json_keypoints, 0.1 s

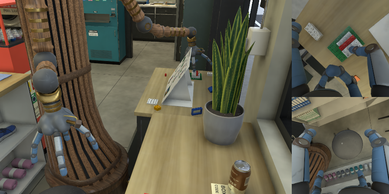R 444 -501 898, 12 0 -99, -70 -71 -8, 195, tips 0 -110 179, 109 0 179, 0 109 179, -109 0 179. L 445 831 825, 16 5 -99, 38 -93 2, 80, tips 0 50 178, 140 0 161, 0 -50 179, 26 0 113. Base. Camera 1065 -957 1487, -46 77 -45, 86 52 0
{"right": {"points": [429.5, -500.6, 1017.5, 518.8, -424.0, 907.2, 368.4, -577.2, 889.5], "thumb": [0.0, -109.6, 178.9], "index": [109.4, 0.0, 179.0], "middle": [0.0, 109.4, 179.0], "ring": [-109.4, 0.0, 179.0]}, "left": {"points": [425.8, 825.4, 942.9, 464.0, 784.3, 825.6, 426.2, 877.4, 823.7], "thumb": [0.0, 50.4, 178.4], "index": [140.3, 0.0, 160.5], "middle": [0.4, -49.6, 178.9], "ring": [25.6, 0.0, 113.4]}, "base": [0.0, 0.0, 0.000]}

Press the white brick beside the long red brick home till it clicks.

{"right": {"points": [429.9, -500.1, 1017.6, 519.1, -423.6, 907.2, 368.7, -576.8, 889.6]}, "left": {"points": [424.6, 825.7, 929.7, 461.7, 786.7, 811.7, 424.3, 878.0, 811.0], "thumb": [0.0, 48.4, 180.4], "index": [140.6, 0.0, 160.6], "middle": [0.3, -49.5, 179.0], "ring": [25.6, 0.0, 113.3]}}
